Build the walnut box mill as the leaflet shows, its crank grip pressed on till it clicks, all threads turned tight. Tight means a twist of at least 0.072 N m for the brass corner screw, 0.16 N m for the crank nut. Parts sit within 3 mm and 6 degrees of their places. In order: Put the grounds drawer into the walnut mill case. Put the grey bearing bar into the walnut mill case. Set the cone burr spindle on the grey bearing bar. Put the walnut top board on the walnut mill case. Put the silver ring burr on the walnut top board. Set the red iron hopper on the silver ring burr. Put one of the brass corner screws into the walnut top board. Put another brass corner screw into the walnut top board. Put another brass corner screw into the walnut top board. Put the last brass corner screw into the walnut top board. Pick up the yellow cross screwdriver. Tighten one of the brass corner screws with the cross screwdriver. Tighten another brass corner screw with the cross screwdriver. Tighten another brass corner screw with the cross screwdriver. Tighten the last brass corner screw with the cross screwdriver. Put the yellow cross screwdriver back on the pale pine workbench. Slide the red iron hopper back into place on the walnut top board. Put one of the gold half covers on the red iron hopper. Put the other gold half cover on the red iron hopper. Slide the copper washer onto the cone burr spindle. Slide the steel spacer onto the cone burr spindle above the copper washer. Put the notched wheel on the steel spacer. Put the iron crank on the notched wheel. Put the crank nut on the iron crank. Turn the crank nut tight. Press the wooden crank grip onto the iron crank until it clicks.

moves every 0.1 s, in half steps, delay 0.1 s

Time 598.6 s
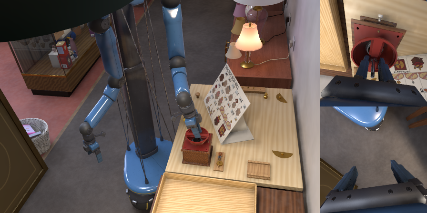C538 R367848589500600500570500429094e414744635 L522788557527596493526500597029e503731641

L498454500
L500448500500500500489
L500452500
L500458498
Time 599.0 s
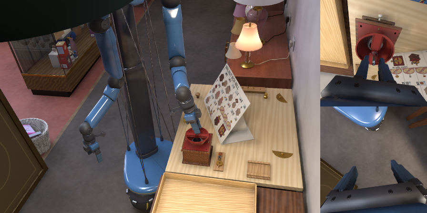C538 R367848589500600500570500429094e414744635 L522778557527596492526500597029e503731640

L501464490
L503468484498500500500
L507468478496500500500
L517462475496500500500
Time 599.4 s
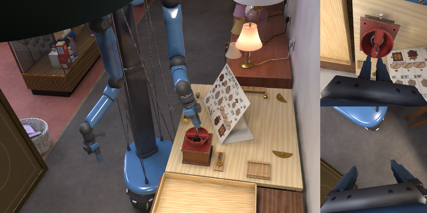C538 R367848589500600500570500429094e414744635 L522769554527596491526502597018e504729637

L536450470496500500500
L558442469
L581448476500504500500
L597458489502506500500
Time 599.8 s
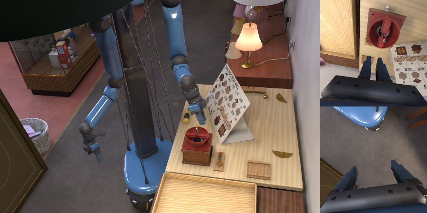C538 R367848589500600500570500429094e414744635 L532758548527596489526504596018e509723630

L604472501502506500500
L606482512504506500500
L605490522506506500500
L605494530506506500500
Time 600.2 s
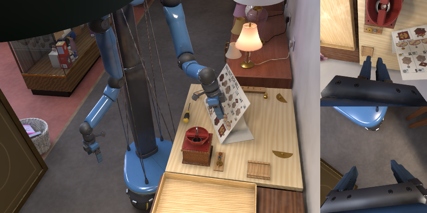C538 R367848589500600500570500429094e414744635 L555752549526596491531501595018e520719628

L602500537506506500500
L600504543506506500500
L598508547506508500500
L595510553506508502500
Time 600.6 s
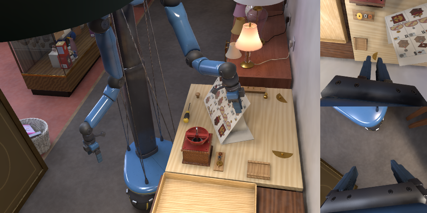C538 R367848589500600500570500429094e414744635 L577752557525597494535497593018e531718631

L591512557506506502500
L589514563506506502500
L585518567508506502500
L580520570508506502500
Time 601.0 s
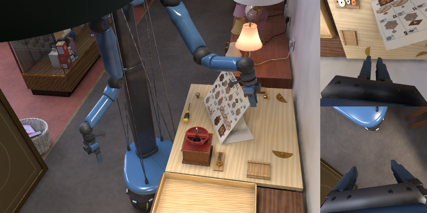C538 R367848589500600500570500429094e414744635 L598755570522597497541493591018e541717636

L576520574506506502500
L572522578504506504500
L568524582504508504500
L566526584506508504500
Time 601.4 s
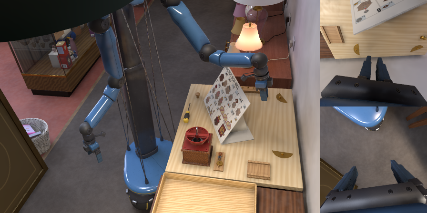C538 R367848589500600500570500429094e414744635 L615760587519598500545491589018e548717643

L562528587506506504500
L556528587504506504500
L549530591504506504500
L547530593502506504500
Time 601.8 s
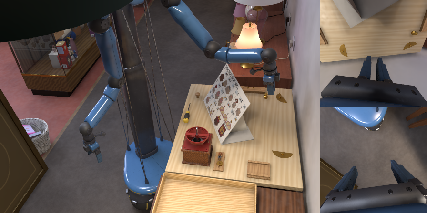C538 R367848589500600500570500429094e414744635 L628766606515599503551490586018e555718652

L543532596502506504500
L537534598504506506500
L531534598502506506500
L525536599502506504500
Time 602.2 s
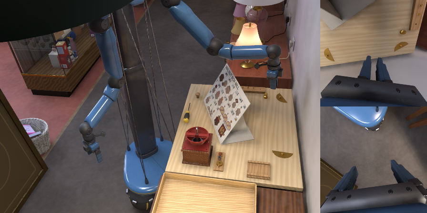C538 R367848589500600500570500429094e414744635 L637773628511599504555491583018e559719661

L519540601502506504500
L515540599500506504500
L509540599500506506500
L503544600500506506500
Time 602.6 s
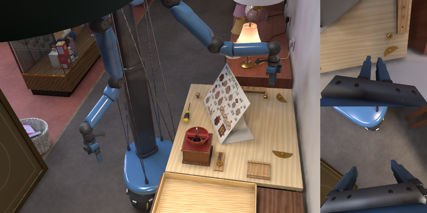C538 R367848589500600500570500429094e414744635 L641781650508600503559493580018e560721672

L497546600500506504500
L491548598500506504500
L483550593498506504500
L475554589498504504500
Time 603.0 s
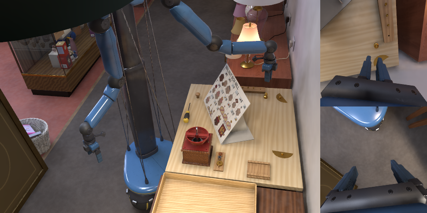C538 R367848589500600500570500429094e414744635 L640792672504600502563496577018e558724682

L468560584498504504500
L462564576498504504500
L457562556500504502500
L458558536500502502500
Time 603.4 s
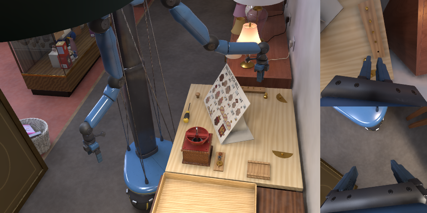C538 R367848589500600500570500429094e414744635 L632805689501600500566500575018e553728689

L471544519
L486528505
L496514500
hold
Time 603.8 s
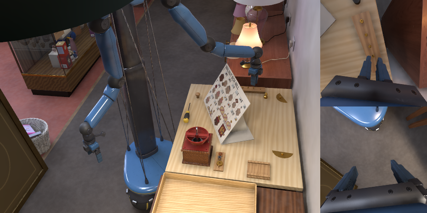C538 R367848589500600500570500429094e414744635 L627813693500600500566500575018e551729690

hold
hold
hold
L498518500
L498536498
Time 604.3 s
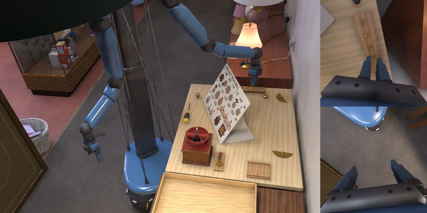C538 R367848589500600500570500429094e414744635 L627814693500600500566500575018e552729690

L500536498
L502526500
L500516500
hold
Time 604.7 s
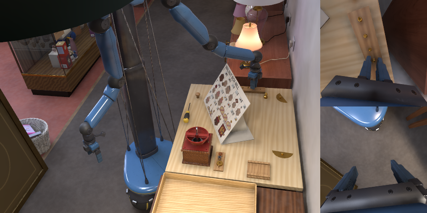C538 R367848589500600500570500429094e414744635 L627821692500600500566500575018e555727690

hold
L500500500500500500482
hold
hold
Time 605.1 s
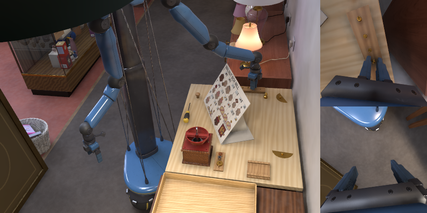C538 R367848589500600500570500429094e414744635 L627821692500600500566500575018e556726690

hold
hold
hold
hold
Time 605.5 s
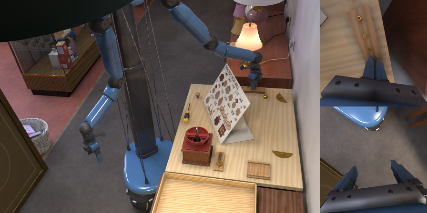C538 R367848589500600500570500429094e414744635 L627821692500600500566500575008e556726690

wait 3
L500502500
hold
hold
L500490500
L500474500
L500454498
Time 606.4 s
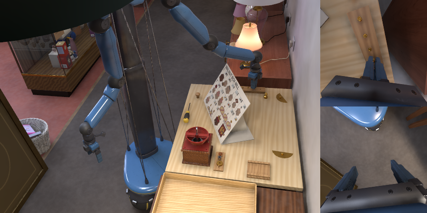C538 R367848589500600500570500429094e414744635 L627818692500600500566500575008e554728690

L498436496
L498416492500502494500
L497402486501502488500
L495398476501502484500
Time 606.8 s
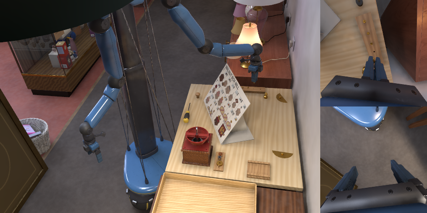C538 R367848589500600500570500429094e414744635 L627800691505600500567497574008e544734689

L494400468499504482500
L490404459499506480500
L487408449497504482500
L483414439497504484500
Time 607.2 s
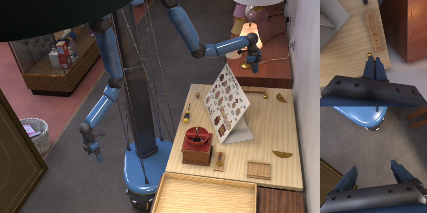C538 R367848589500600500570500429094e414744635 L624778682519598499568487573008e535738686

L480420431495506484500
L476428425493506484500
L470436420493506486500
L464442414493506488500
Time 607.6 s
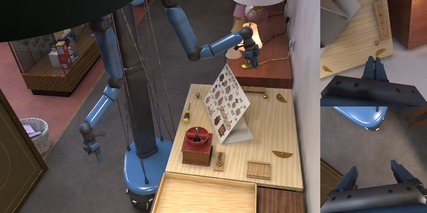C538 R367848589500600500570500429094e414744635 L619762666531595494569482570008e529740682

L463450412491506489500
L459458410488508491500
L455464408488508493500
L449472409488508497500
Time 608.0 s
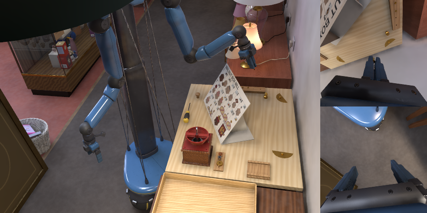C538 R367848589500600500570500429094e414744635 L610752646538592486571482568008e525741679

L443478409488508499500
L439484411490508501500
L436488413490508503500
L432494414490508505500
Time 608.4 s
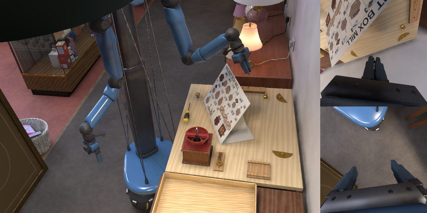C538 R367848589500600500570500429094e414744635 L596747626536590476575487565008e521741675

L426500418492508508500
L422504422493508510500
L420508426495508510500
L418512430497508512500
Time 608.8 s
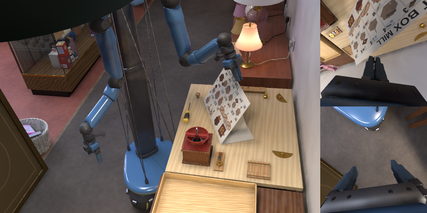C538 R367848589500600500570500429094e414744635 L579748609529591470579495561008e517741672

L415518433499508514500
L413522439503508514500
L411526443505508514500
L409528447507506514500
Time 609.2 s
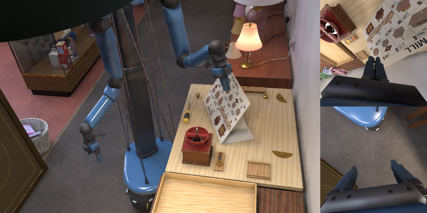C538 R367848589500600500570500429094e414744635 L560752595518594471582502557008e514741668

L408532451509506515500
L408538455509506513500
L408542459511506513500
L410544463515506513500
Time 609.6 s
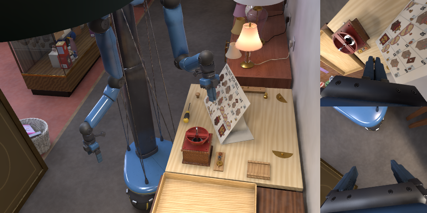C538 R367848589500600500570500429094e414744635 L539760585508597478584505554008e510741664

L412548465515506511500
L413556469518504509500
L417564472518504507500
L425572476518504505500
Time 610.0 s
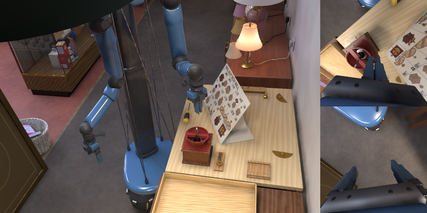C538 R367848589500600500570500429094e414744635 L520772578501600492586503551008e507739657

L437578481516502503500
L457580488
L476576493
L492558498
